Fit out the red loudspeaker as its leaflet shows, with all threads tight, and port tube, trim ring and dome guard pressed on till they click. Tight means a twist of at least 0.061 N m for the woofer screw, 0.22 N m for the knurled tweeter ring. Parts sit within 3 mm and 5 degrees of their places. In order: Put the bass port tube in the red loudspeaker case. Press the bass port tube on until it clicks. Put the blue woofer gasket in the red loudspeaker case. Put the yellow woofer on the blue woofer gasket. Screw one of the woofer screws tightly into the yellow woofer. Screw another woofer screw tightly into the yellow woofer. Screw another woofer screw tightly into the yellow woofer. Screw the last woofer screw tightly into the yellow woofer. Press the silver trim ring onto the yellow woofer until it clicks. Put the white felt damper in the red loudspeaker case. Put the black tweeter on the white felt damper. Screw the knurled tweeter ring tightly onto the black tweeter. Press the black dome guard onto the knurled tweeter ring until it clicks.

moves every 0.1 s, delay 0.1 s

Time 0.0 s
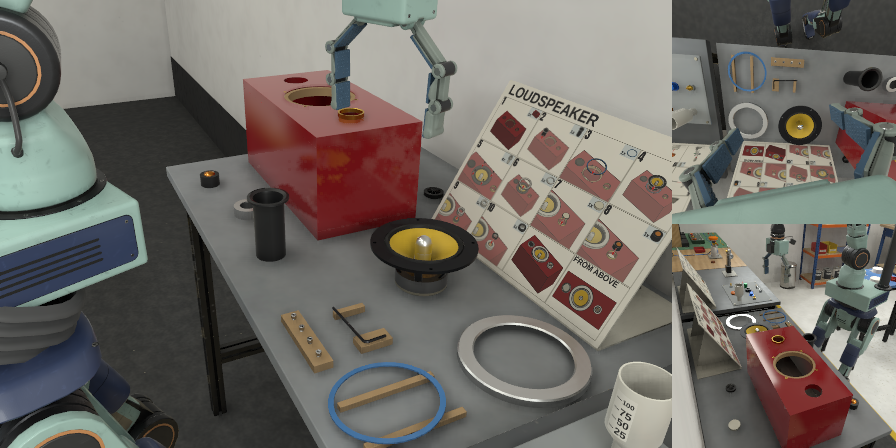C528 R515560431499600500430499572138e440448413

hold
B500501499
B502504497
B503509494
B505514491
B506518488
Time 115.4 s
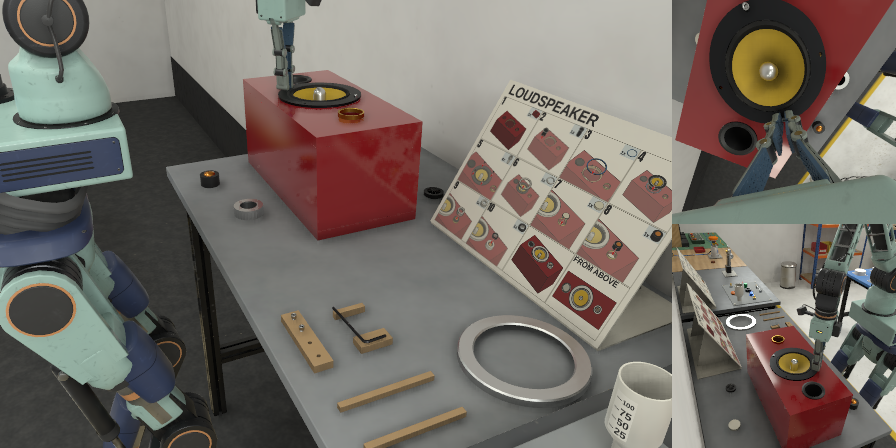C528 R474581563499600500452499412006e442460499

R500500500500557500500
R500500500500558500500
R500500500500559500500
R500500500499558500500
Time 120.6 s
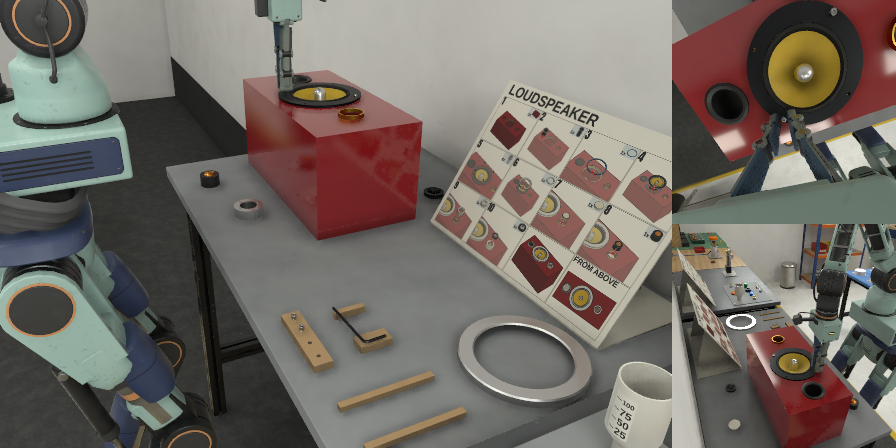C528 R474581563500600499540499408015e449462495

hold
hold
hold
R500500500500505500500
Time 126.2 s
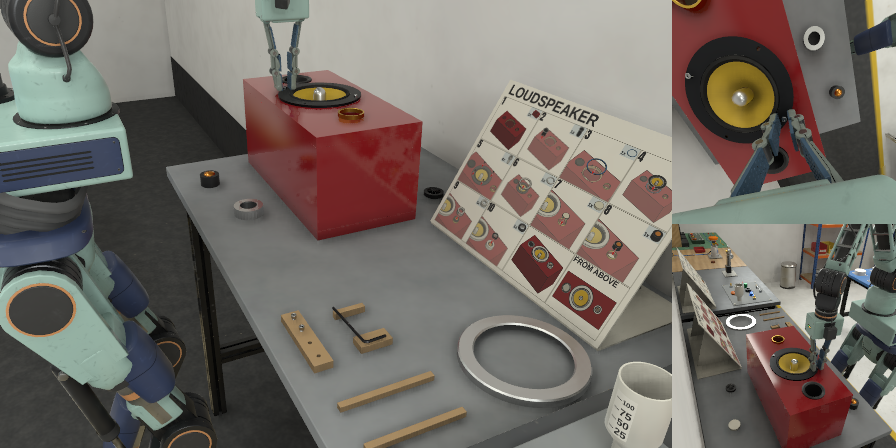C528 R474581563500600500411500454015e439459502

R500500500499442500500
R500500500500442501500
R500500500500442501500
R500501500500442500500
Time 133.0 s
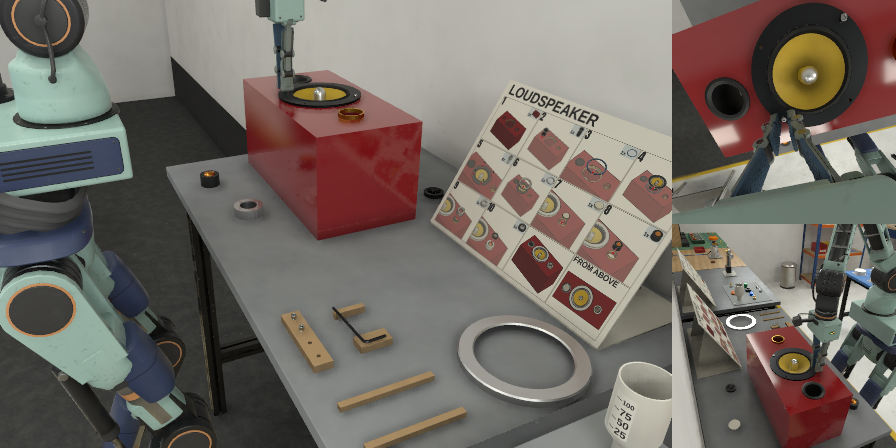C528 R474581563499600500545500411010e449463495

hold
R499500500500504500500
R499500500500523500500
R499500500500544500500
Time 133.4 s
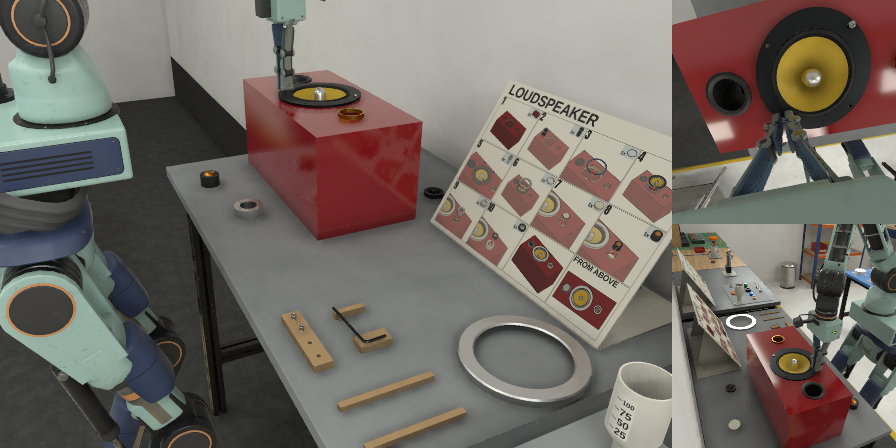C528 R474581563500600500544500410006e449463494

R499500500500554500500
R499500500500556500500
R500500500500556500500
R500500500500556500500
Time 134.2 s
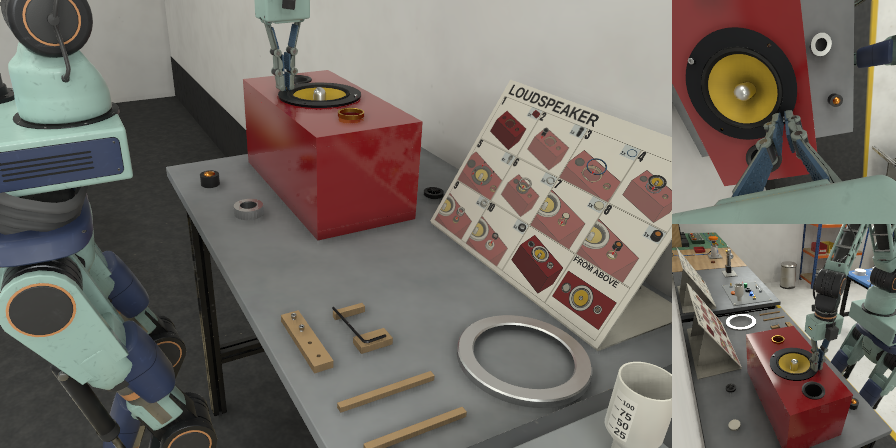C528 R474581563499600499408499461006e439459502

R500500500500555499500
R500500500500555500500
R500500500500555500500
R500500500500555500500
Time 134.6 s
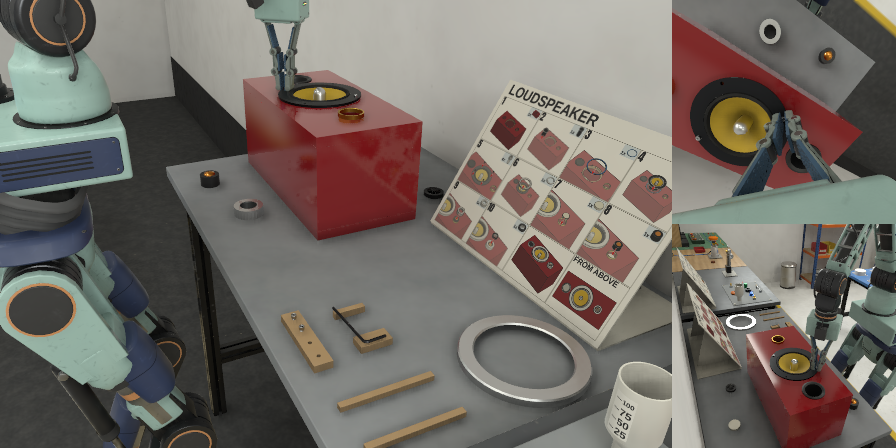C528 R474582563499600500409499541006e435458506

R500500500500556499500
R500500500500555499500
R500500500500555500500
R500500500500555500500
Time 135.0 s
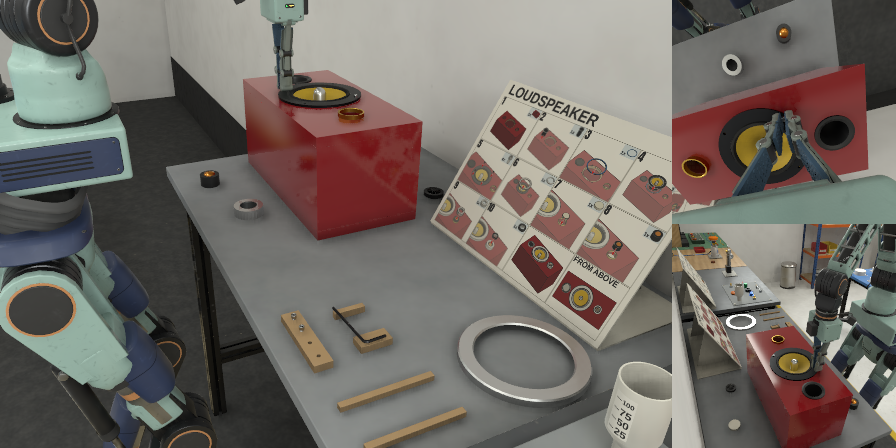C528 R474582563500600499469500595006e430458509

R500500500500554500500
R500500500500554499500
R500500500500555499500
R500500499500555499500
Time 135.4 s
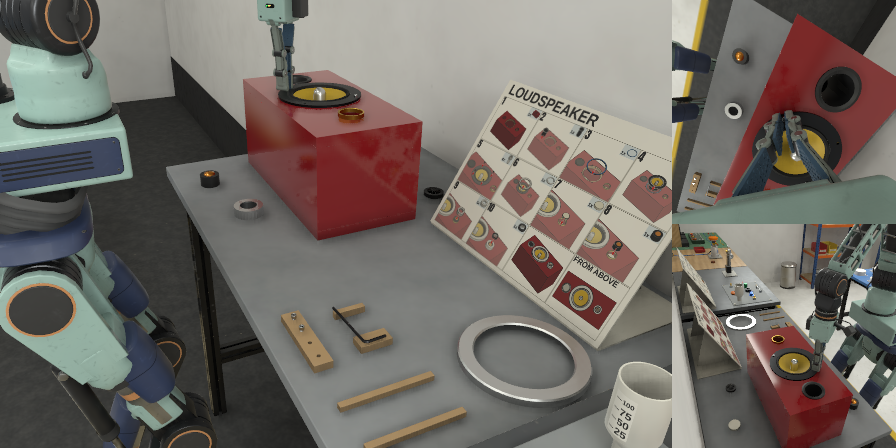C528 R474582563499600499548501587006e426458513

R500500499500556500500
R500500499500556500500
R500500499500555500500
R500500499499555500500
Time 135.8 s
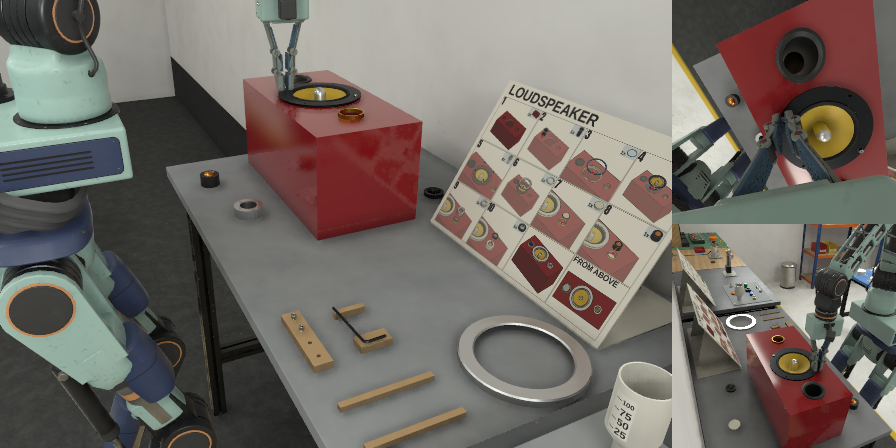C528 R474582563499600500597501523006e422459517

R500501499499555500500
R500501499499551499500
R500501500500533499500
R500501500500512500500
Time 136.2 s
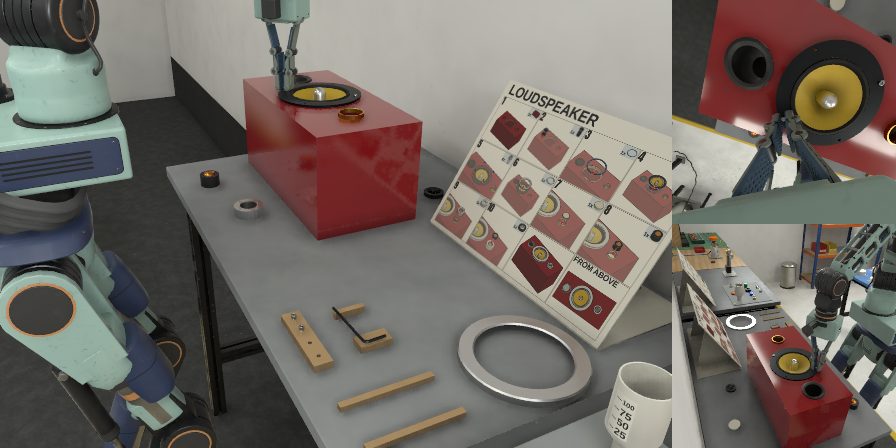C528 R474582563499600499586500450007e418460521

R500501500500502500500
hold
R500501500500500500515
R501501500500500500510
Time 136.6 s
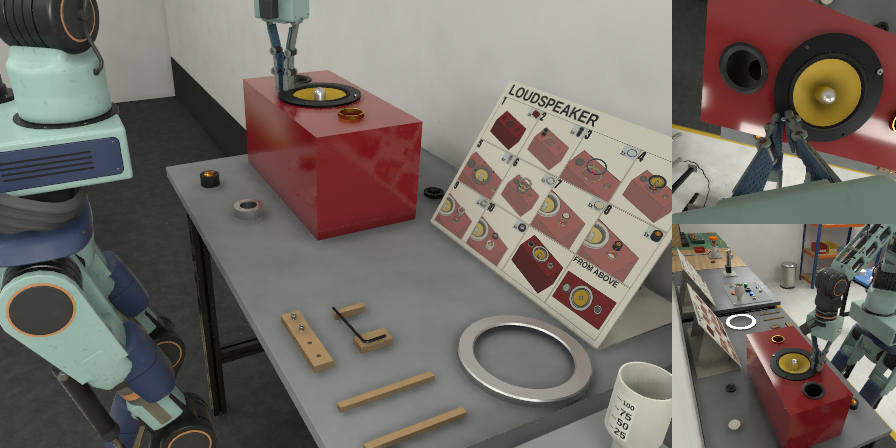C528 R474582563499600499584500445007e417460521

hold
hold
R500499500500499500500
R500491499500497500500
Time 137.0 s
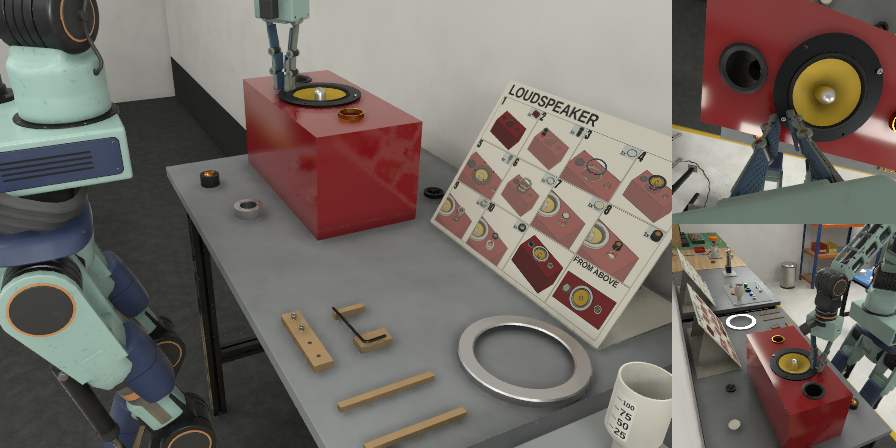C528 R474582563499600499584500445017e417460521

R501482495500495500500
R502478480500488500500
R504480464500481500500
R506486453500477500500
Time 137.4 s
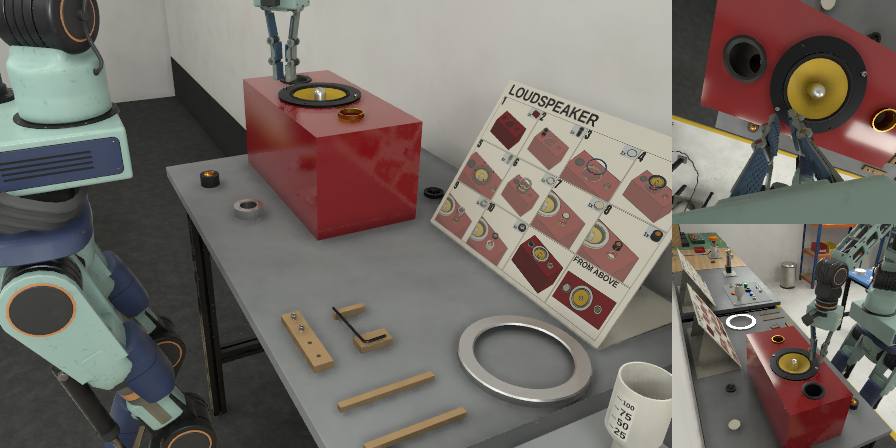C528 R474575557499600499590500457017e416457516

R506492448499476500500
R505498448499476500500
R506501448499476500500
R506503447499476500500
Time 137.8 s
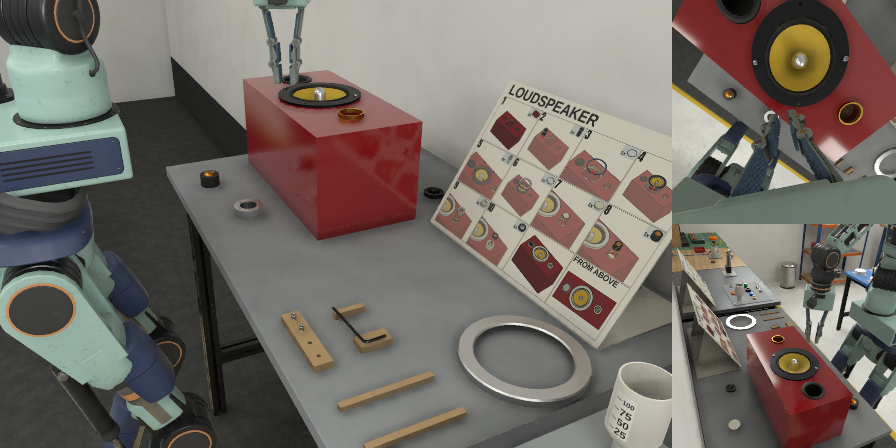C528 R477572535500600500600500492017e415450501

R506505448499476500500
R506507447499476500500
R506508447499476500500
R506509449499476501500
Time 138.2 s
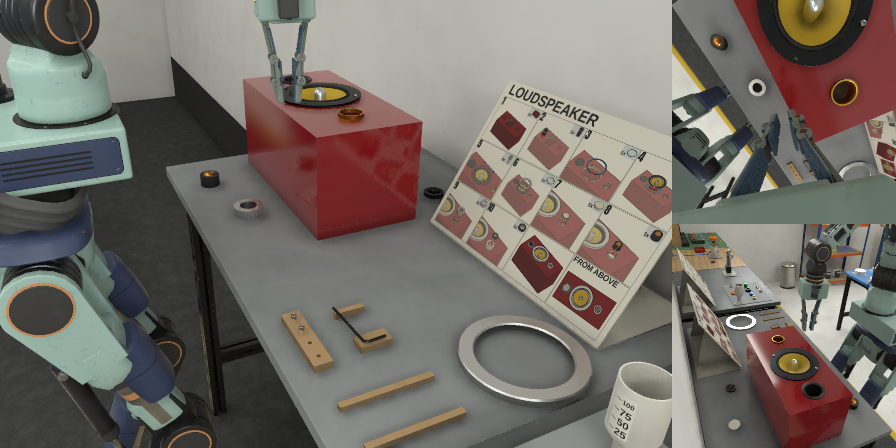C528 R479574512500600500596500527017e416448491

R506510449499475500500
R506511448499475500500
R506512449499476500500
R506514449499476500500
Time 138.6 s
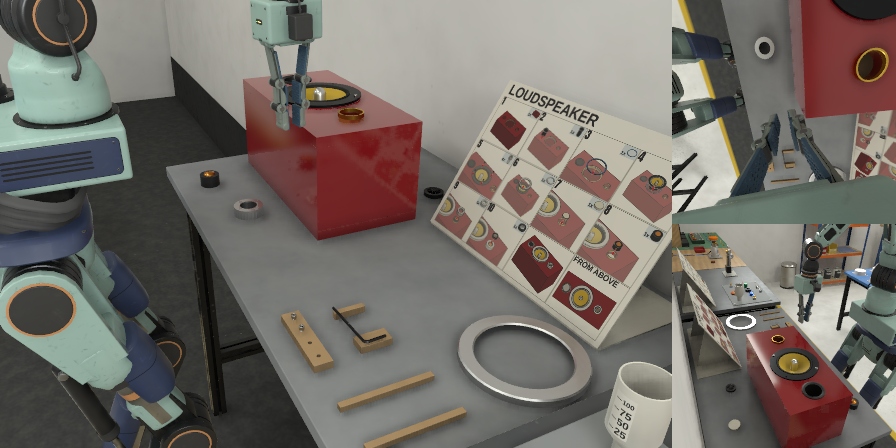C528 R482578490500600501580500560017e418447486

R506515450499476500500
R505516449499475500500
R506517450499475500500
R505519451499475500500
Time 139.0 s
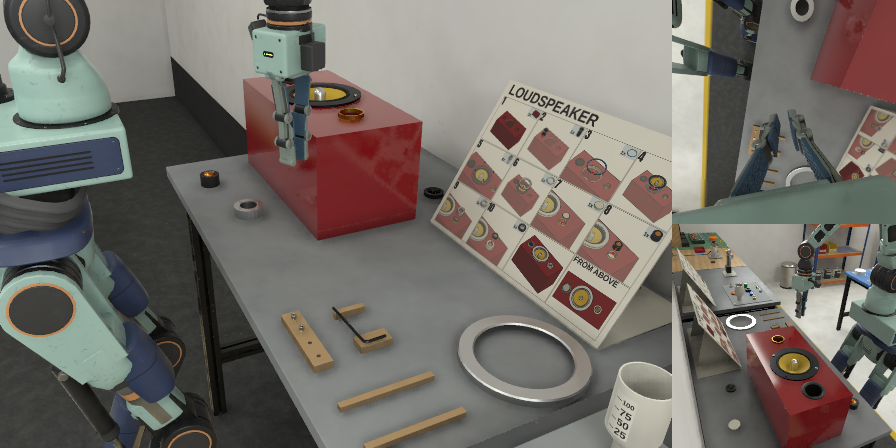C528 R484585468500600501553499585017e426449483

R505520452499476500500
R505522453499476500500
R505525453499475500500
R505528455499476500500
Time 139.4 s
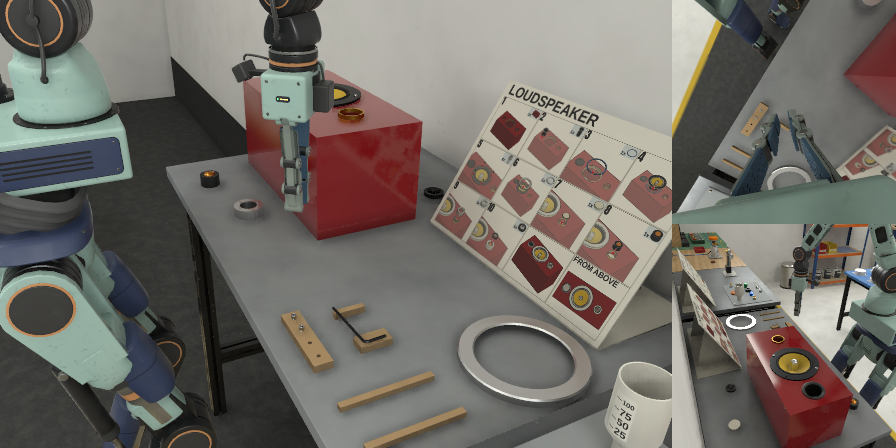C528 R487594448499600501520499598017e439454476

R505531457499476500500
R504535461499475500500
R503538466499476499500
R502539475499478499500
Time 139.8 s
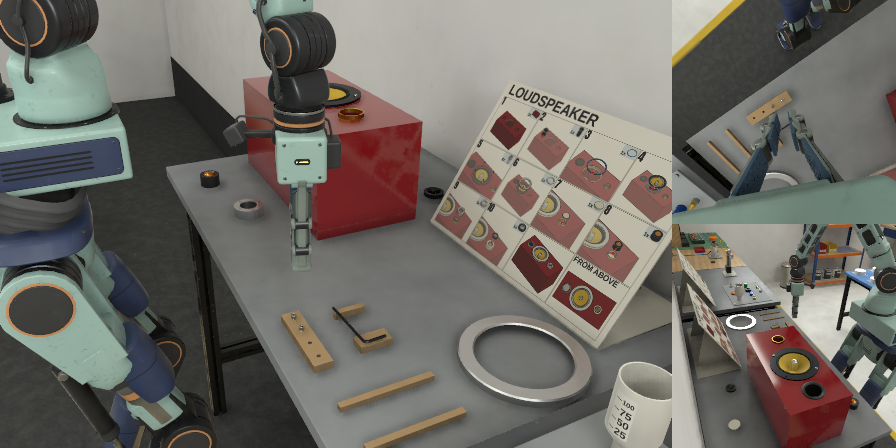C528 R489609430498600500483499599017e452463461

R502538484499480500500
R501530493499487500500
R500521498500493499500
R500509500
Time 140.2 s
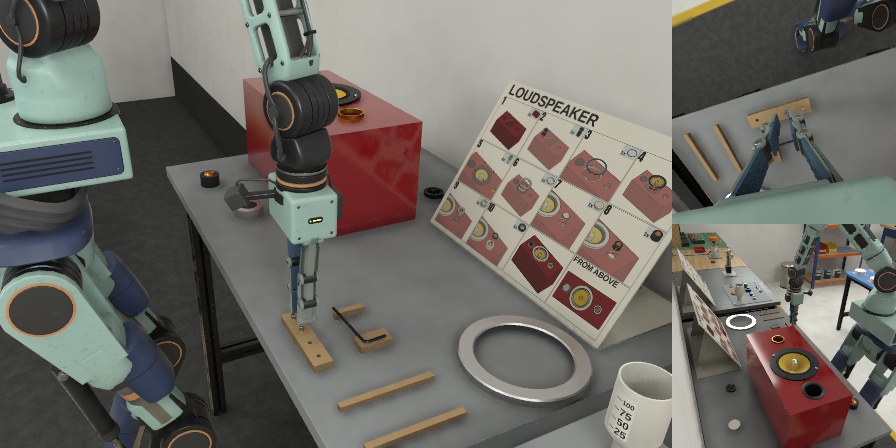C528 R489624424499600500460500592017e461474449

hold
hold
hold
R499504502
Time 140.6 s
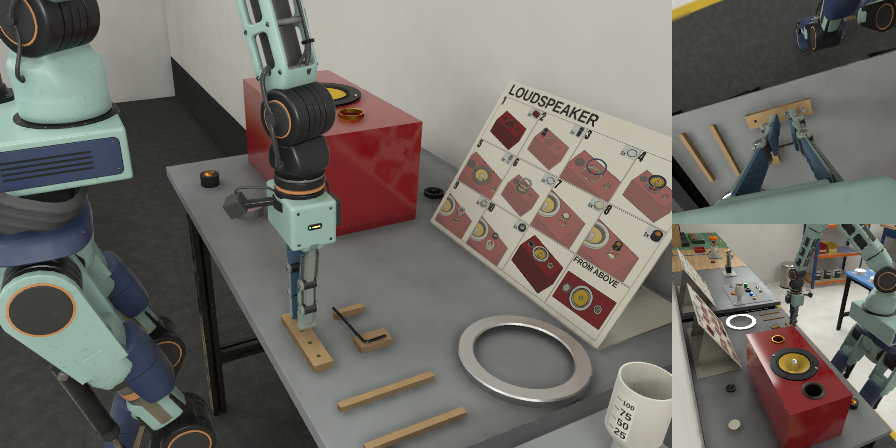C528 R489625424500600500459500591017e461475447

R498508503501499500500
R498510502
R499509500
R500505501
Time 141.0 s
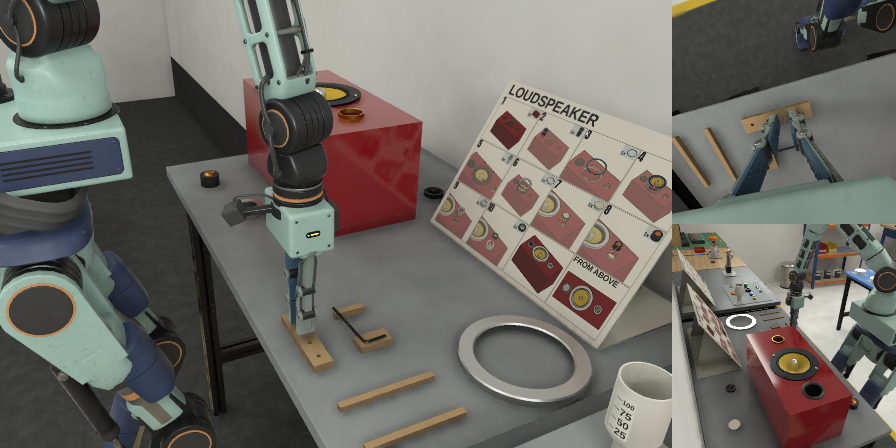C528 R489628425500600501458499591017e462477446

hold
hold
R500500500500500500483
hold
hold
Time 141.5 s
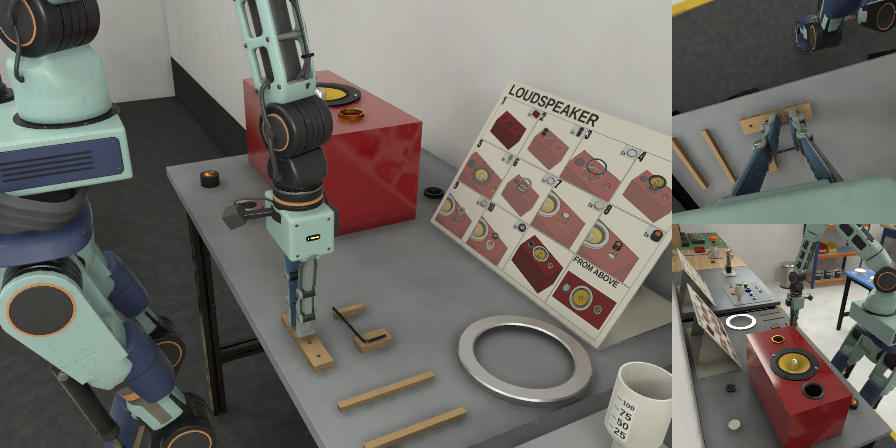C528 R489629425500600501458499591017e463478445

hold
hold
hold
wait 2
R500490500500498500500e497493507
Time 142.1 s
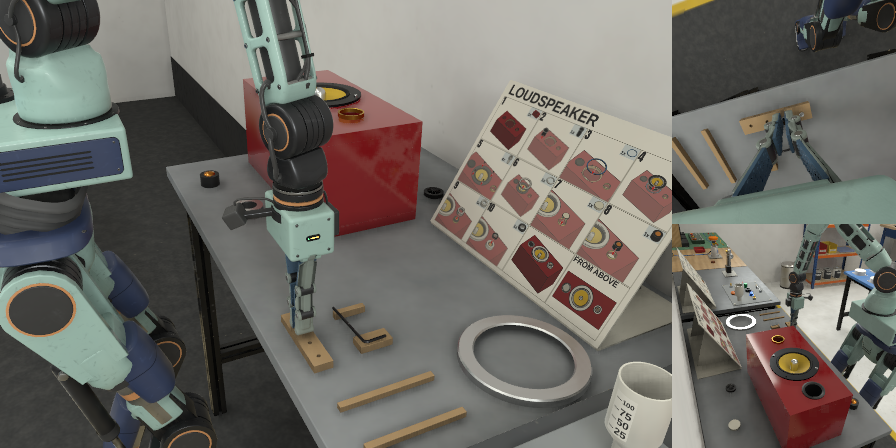C528 R489629425500600501458499591006e463478445

R500478501500495500500
R501466505500487500500
R501458509500478500500
R501454517500474501500
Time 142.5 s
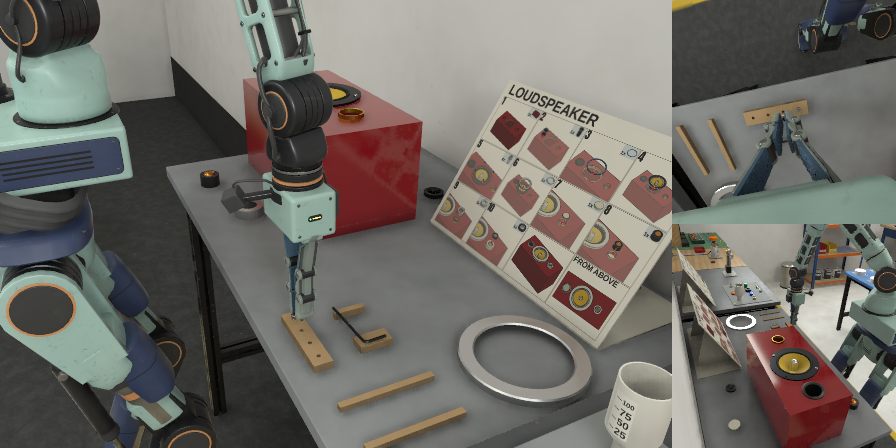C528 R489620426500600501450499586006e458472449

R501456525500473501500
R502459531500472501500
R503463536500472501500
R503467539500473500500
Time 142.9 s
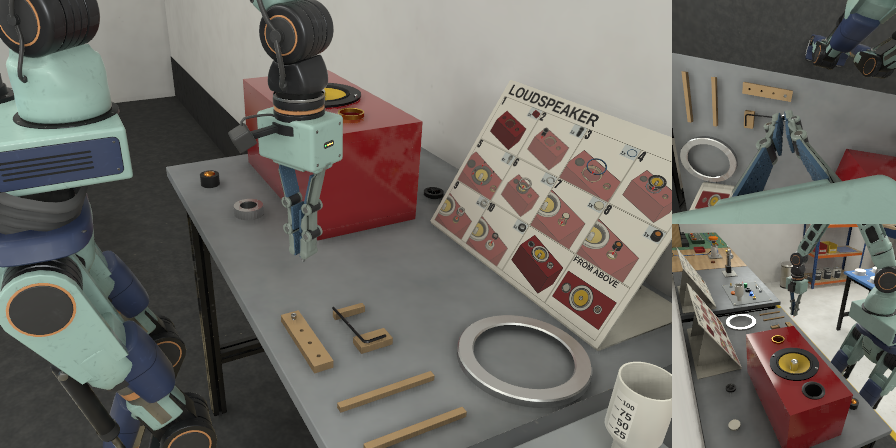C528 R489601435500600500420500559006e445459458

R503470542500472500500
R504472544501472501500
R504474545501472501500
R504478546501473500500
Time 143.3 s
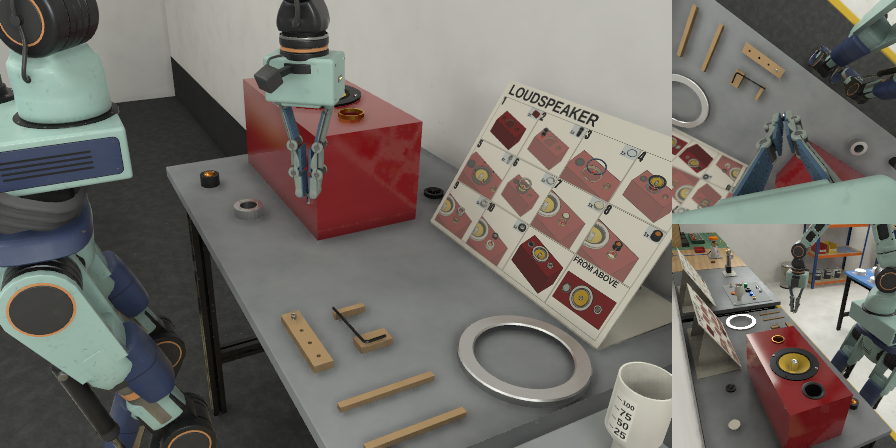C528 R491587453500600499402500521006e434452466

R503479548500473500500
R503481548500473500500
R504483548501473500500
R504484549501473501500
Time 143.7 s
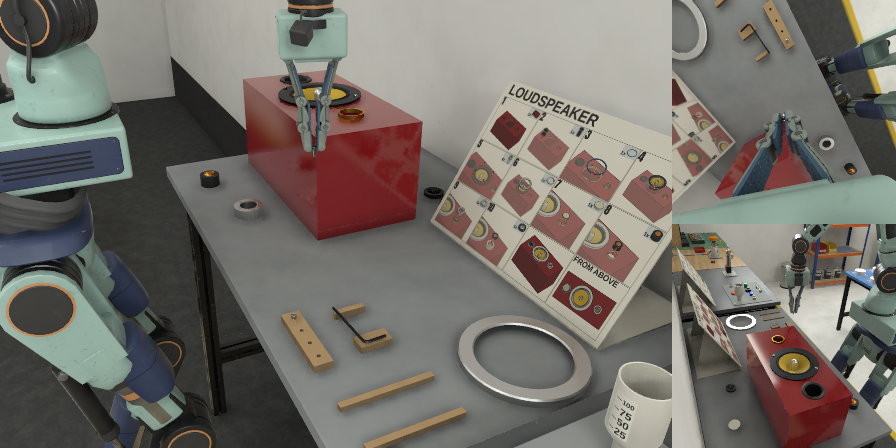C528 R492578473500600499402500480006e427449472

R504485550501472501500
R504487551501472500500
R504489550501473500500
R504490550501473500500
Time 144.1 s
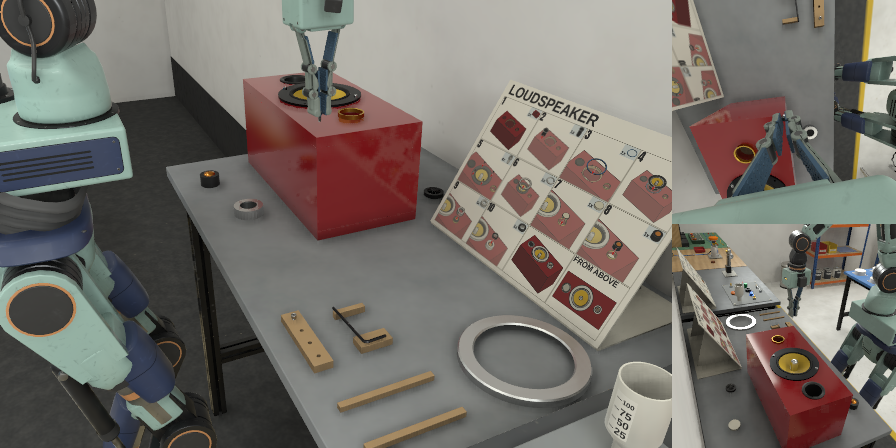C528 R494572495500600500419500442006e426449476

R504490550500473500500
R504492551500473500500
R504493552501473500500
R503494551501473500500
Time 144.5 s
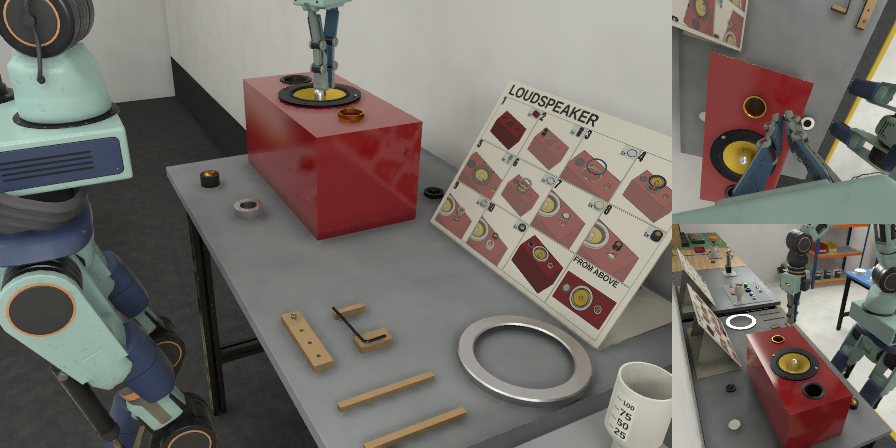C528 R495567517500600499449499414006e431451480

R503495551501473500500
R504497551501473499500
R504498552501472499500
R503500552501472500500
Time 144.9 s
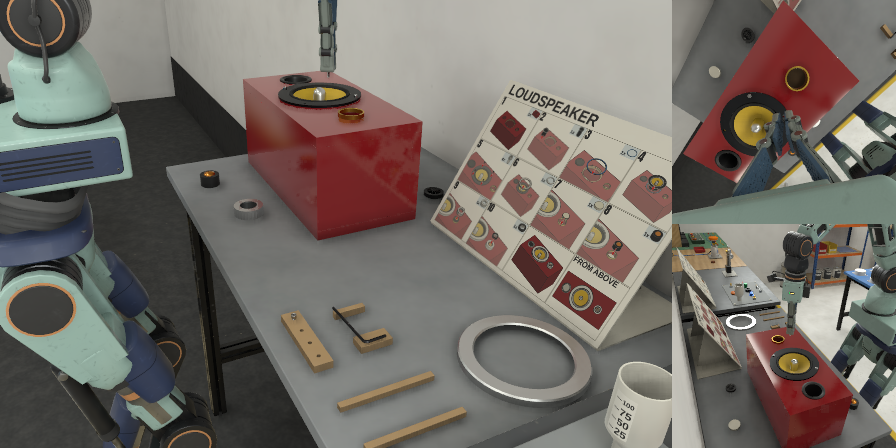C528 R497565539500600500488500401006e439455486

R504502551501473500500
R504506551501473500500
R503509550501473499500
R503516543500475499500
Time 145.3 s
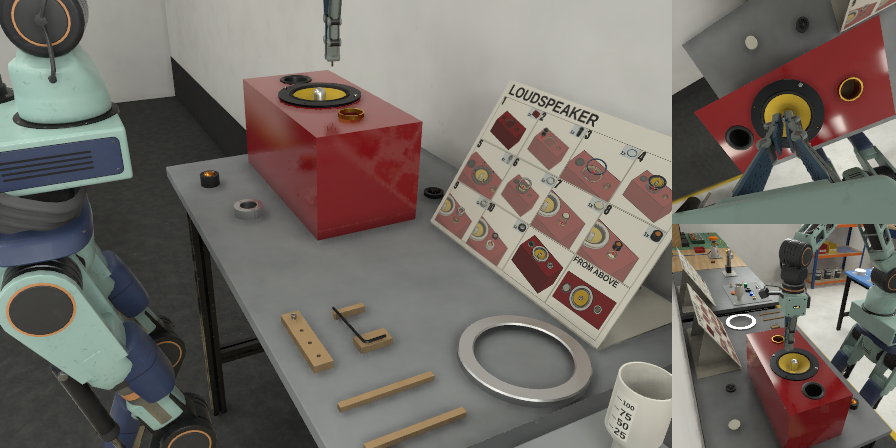C528 R499566561499600501530501404006e451464495

R503521534500478499500
R502521519501486500500
R500518506
R500510500501499499500
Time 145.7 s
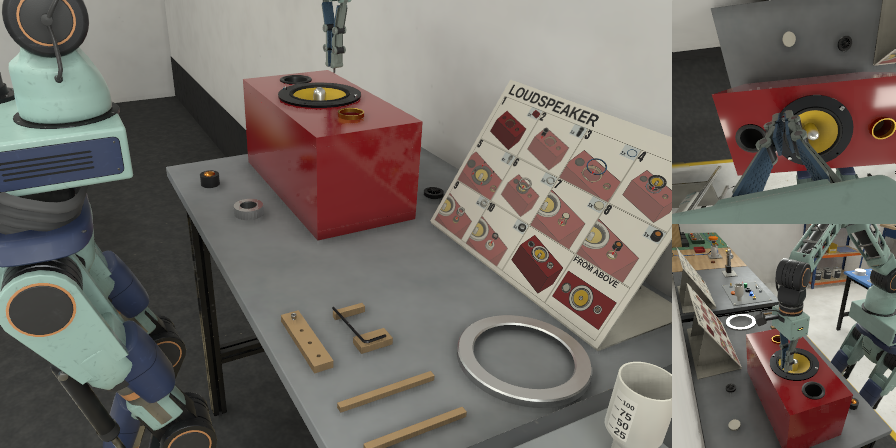C528 R500574576499600500558500418006e458474505

hold
R500500500500500500500
hold
R500500499
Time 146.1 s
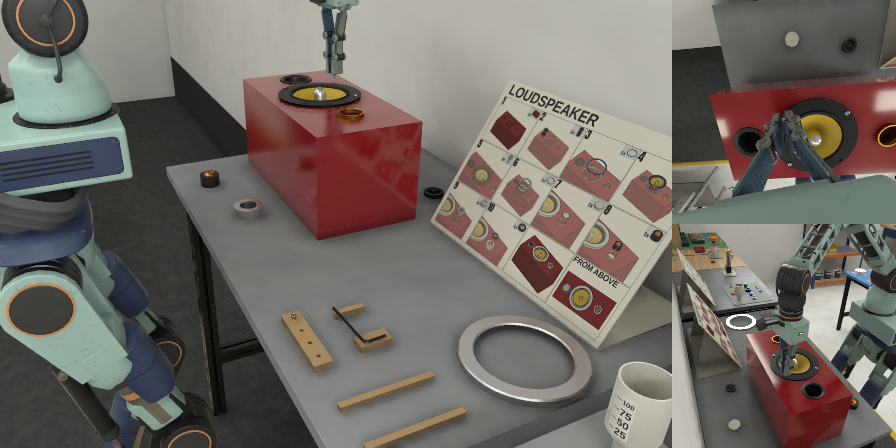C528 R500576576500600501559501419006e459474505

R499502497
R497505496499500500500
R498506496
R499506499
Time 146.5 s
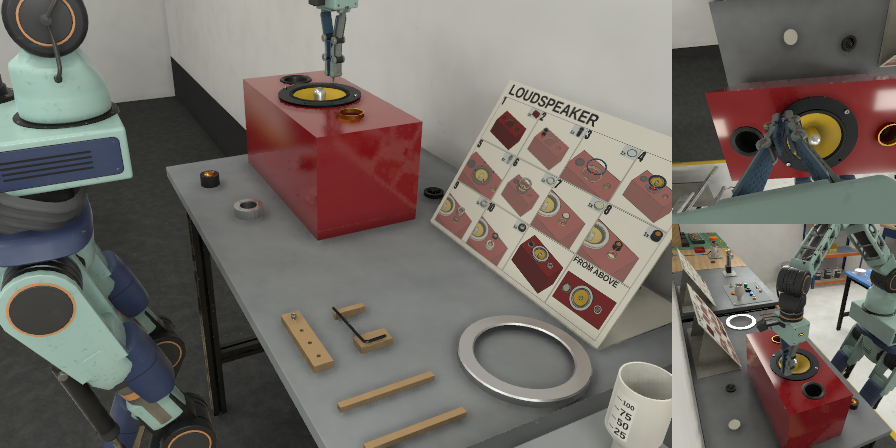C528 R499578575500600500559500419006e459474504

R500504500
hold
R500500500
hold
R500501500
R500503500
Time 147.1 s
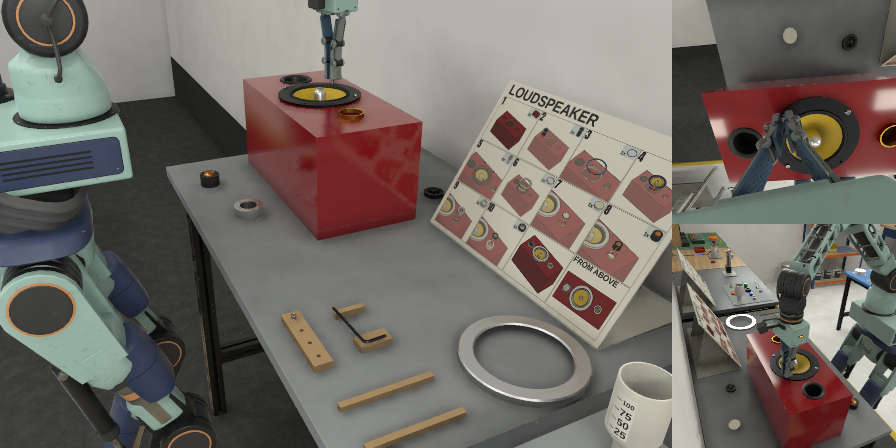C528 R499579575500600500558500419006e459475505

R500506500
R500505500
R500502500500504500500
R500501500500523500500
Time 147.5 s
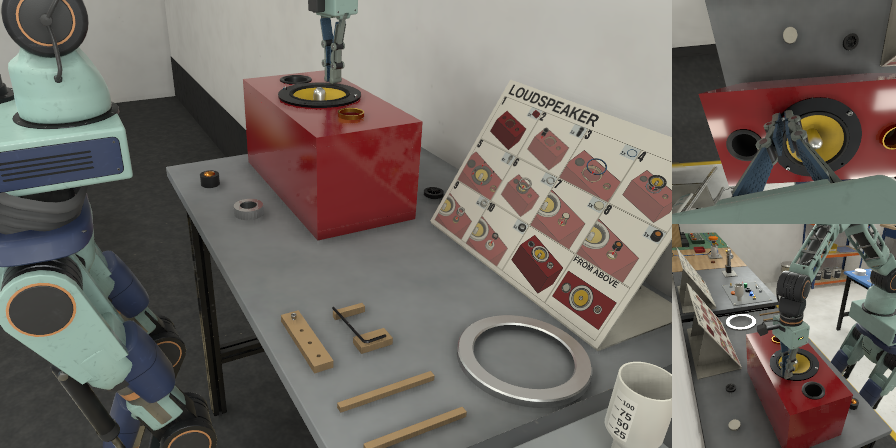C528 R499580575500600500558500419006e459475505

R500501500500544500500
R500501500500554500500
R500501500500556500500
R500501500500555500500
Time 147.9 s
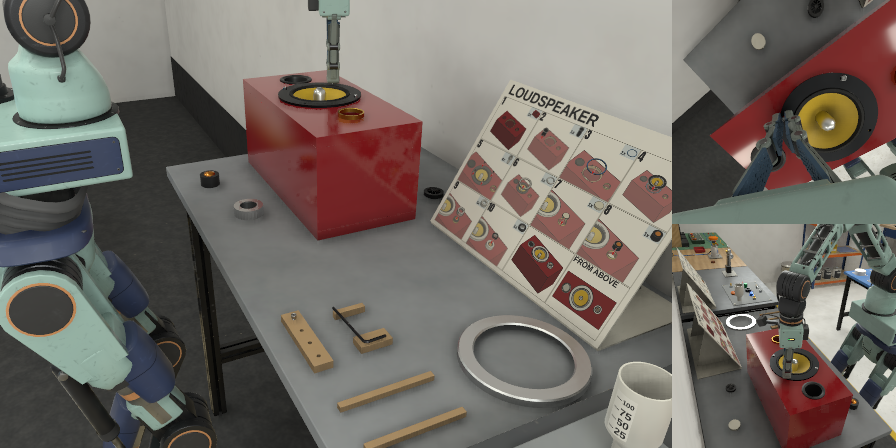C528 R499580575499600500497500400006e456473508

R500501500500555500500
R500501500499555500500
R500501499499556500500
R500501499499556500500
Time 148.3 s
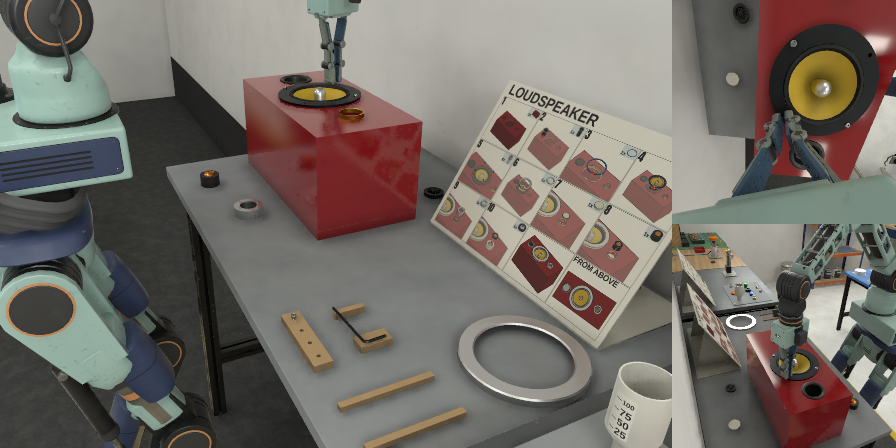C528 R499581575499600500424499435006e452472512

R500501499500555499500
R500501499500555499500
R500501499499555500500
R500501499499556501500
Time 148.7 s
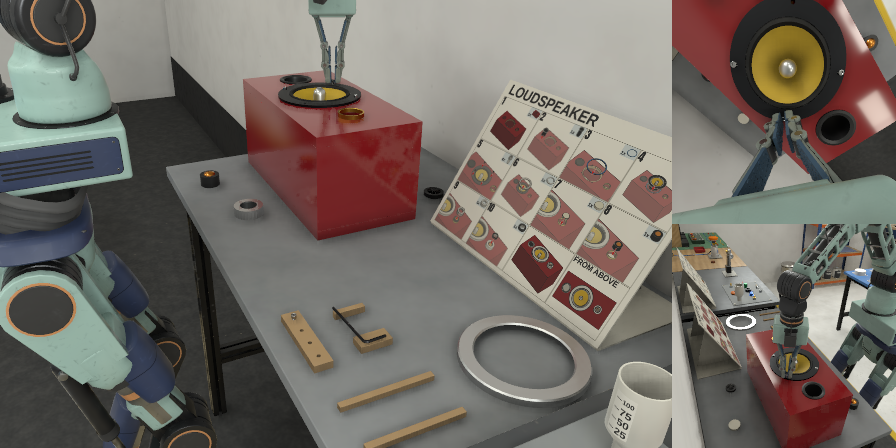C528 R499581575500600500401500512006e447471516

R500501499500555500500e487501513
R500500499500555499500
R500500499499555500500
R500500499499556500500
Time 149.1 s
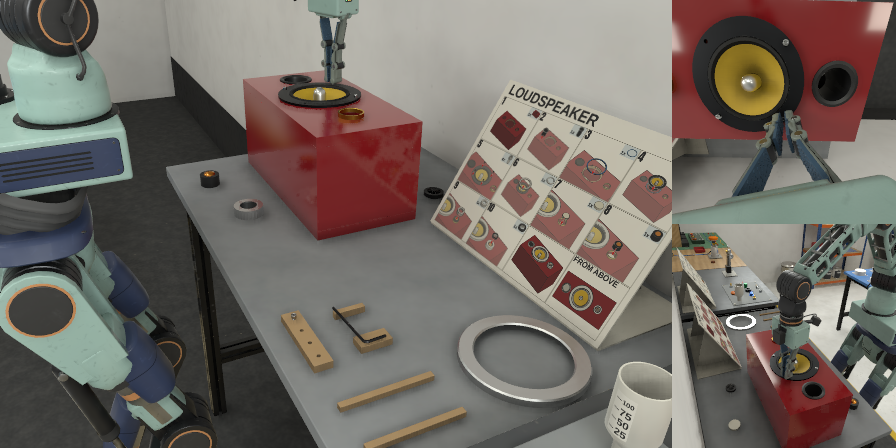C528 R499581575499600500442500582006e442471521

R500500499500556500500
R500500499500556499500
R500500500500556500500
R500500500499556500500
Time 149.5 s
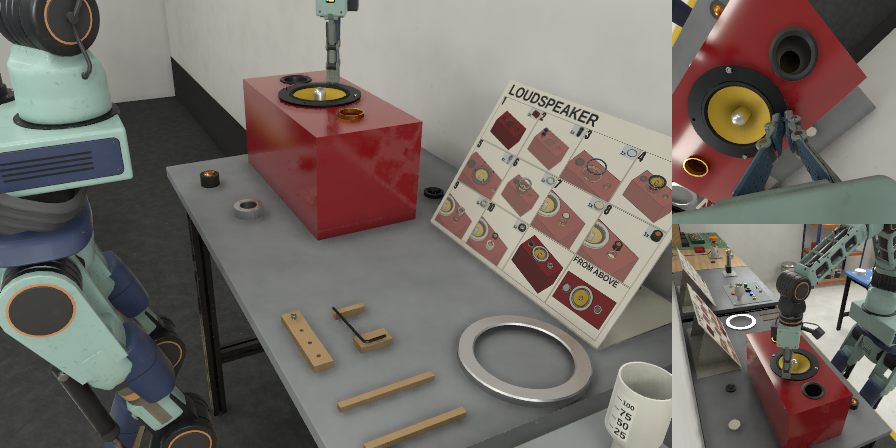C528 R499581575499600500523500597006e438472526

R500500500499555500500
R500500500500555499500
R500500500500555499500
R500500500499556499500
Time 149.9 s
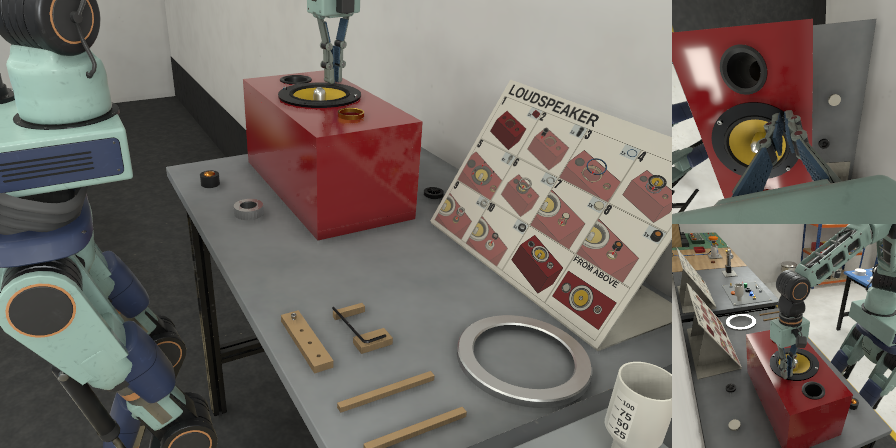C528 R499581575499600500587501549006e434474531

R500500500499551499500
R500500500500531499500
R500500500500511500500
hold
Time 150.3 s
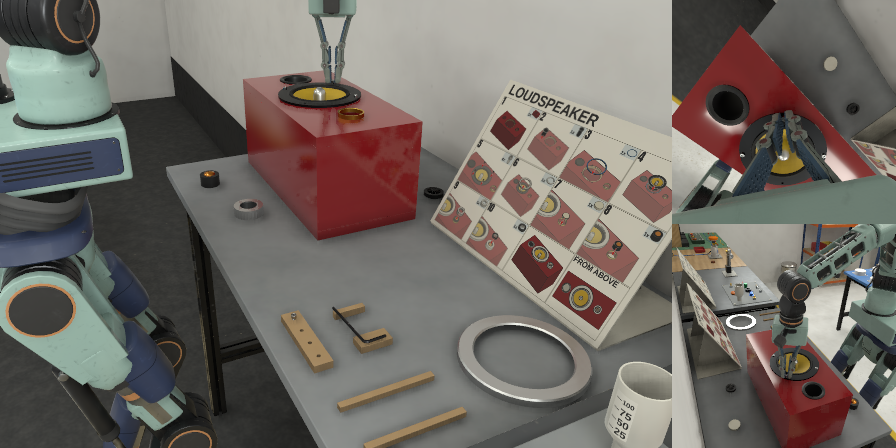C528 R499581575499600500600501492006e430475535

R500500500500500500500
R500500500500500500514
R500500500500500500509
hold
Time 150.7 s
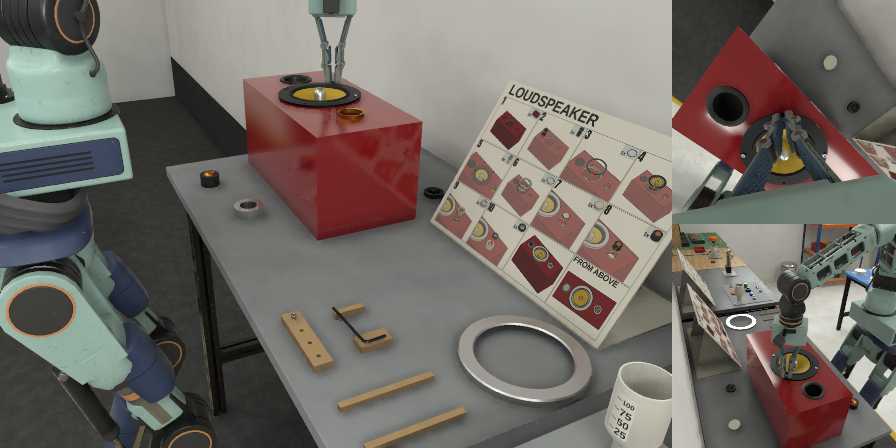C528 R499581575499600499600501491009e430476535

hold
R500500500500496500500
R500501499500476500500
R500501499500455500500
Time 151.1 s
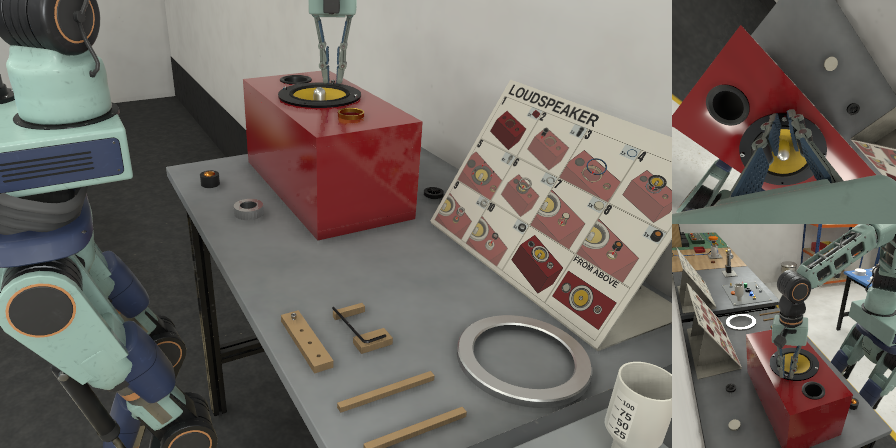C528 R499581575499600499600501498015e430475535

R500500500500445501500
R500500500500441501500
R500500500500442500500
R500500500500442500500e508496491
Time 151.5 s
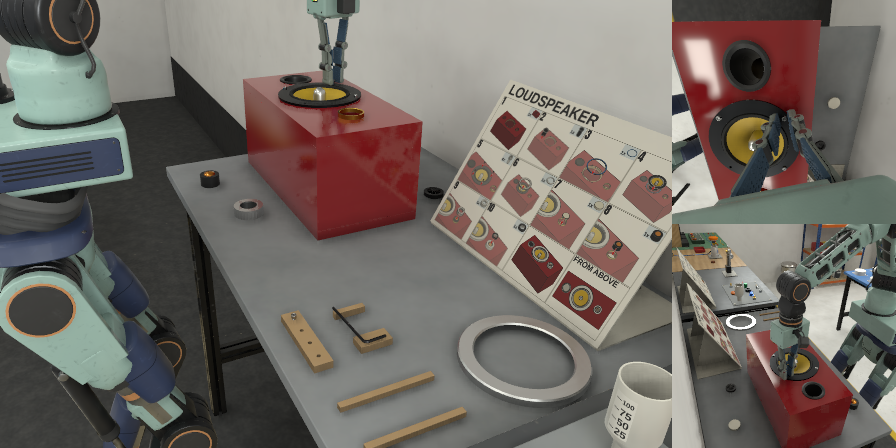C528 R499581574499600499570501572015e434473530

R500500500500442501500
R500500500500442501500
R500500500500441500500
R500500500500442500500
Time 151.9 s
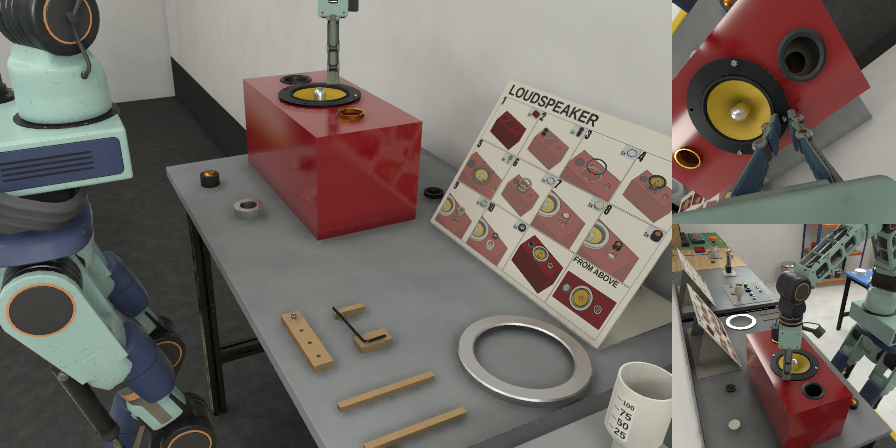C528 R499581575499600499490501599015e438472526

R500500500500442501500
R501500500500442501500
R500500500500442501500
R500500500500442500500
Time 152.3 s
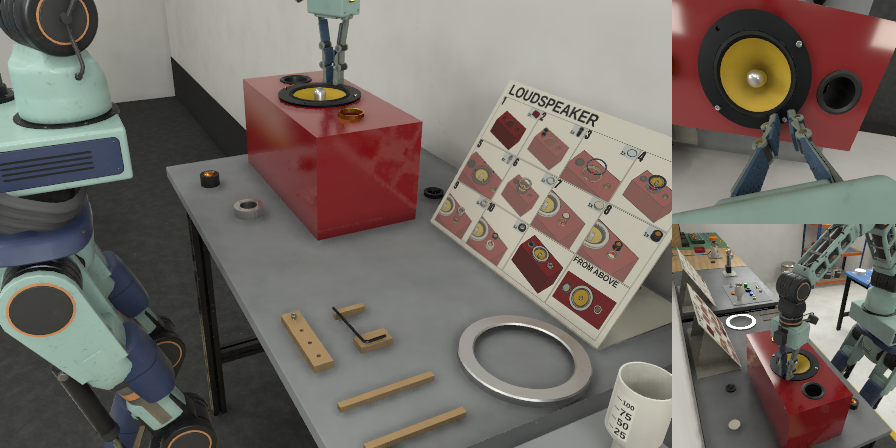C528 R499581575499600499417500556015e443471520

R500500500500442500500
R500500500500442501500
R500500500500442501500
R500500500500443500500
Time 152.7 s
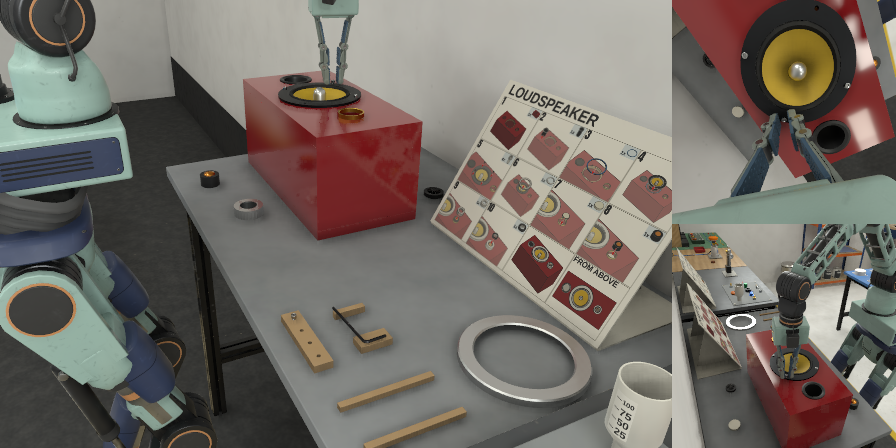C528 R499581575499600499404499472015e448471516

R499500500500442500500
R499500500500441501500
R500501500500442501500
R500500500500442500500e509503491
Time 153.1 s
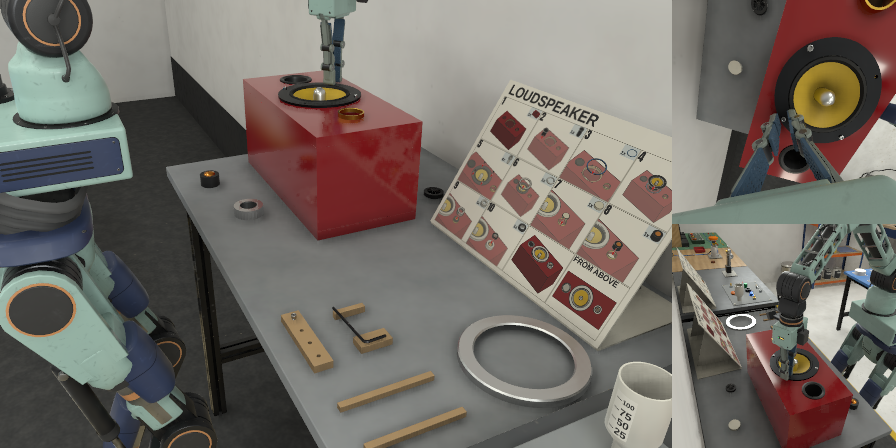C528 R499581575499600499460499409015e453473511

R500500500500442500500
R500500500500446501484
R501501500500465501500
hold
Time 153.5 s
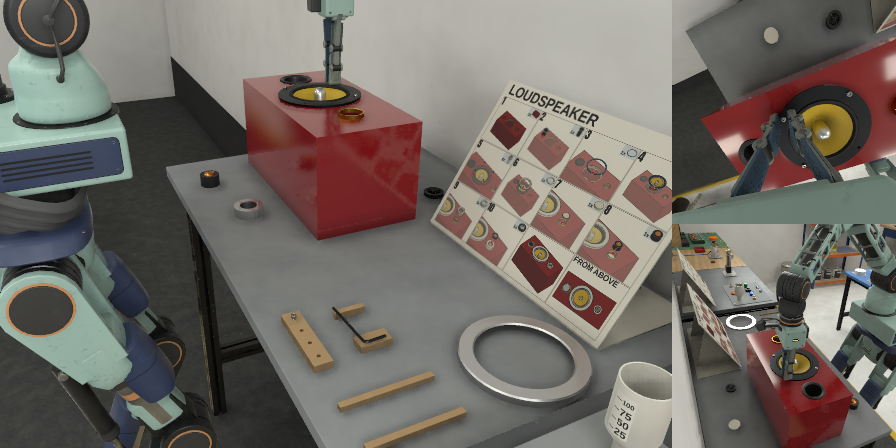C528 R499581575499600499538500407012e458475507

hold
hold
hold
R500499500500504500500
